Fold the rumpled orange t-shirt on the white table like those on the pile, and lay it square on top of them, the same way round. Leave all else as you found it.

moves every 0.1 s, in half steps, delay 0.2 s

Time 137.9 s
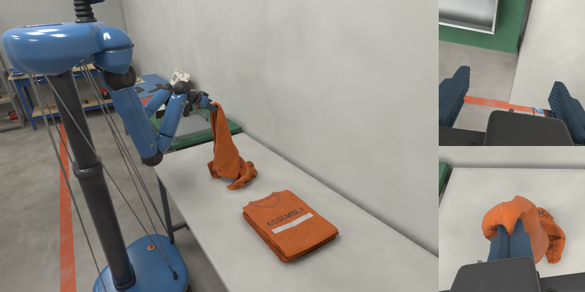C528 R490617574558562553568500426005e420644507 L414676676500600500546500411094e372641612

hold
R500498500502500499500
R500500500
hold
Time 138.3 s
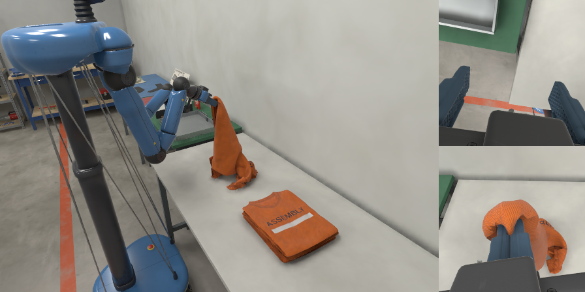C528 R491612575560558555568500426005e423643510 L414676676500600500546500411094e372641612

hold
hold
hold
hold
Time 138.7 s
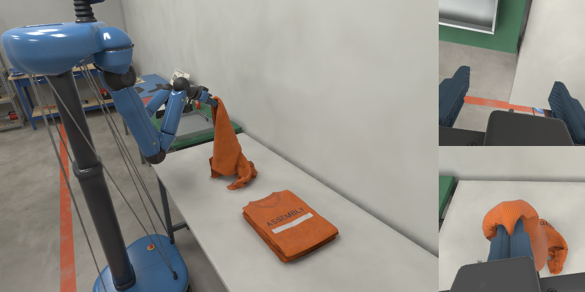C528 R491612575560558555568500426005e422643510 L414676676500600500546500411094e372641612

hold
hold
hold
hold
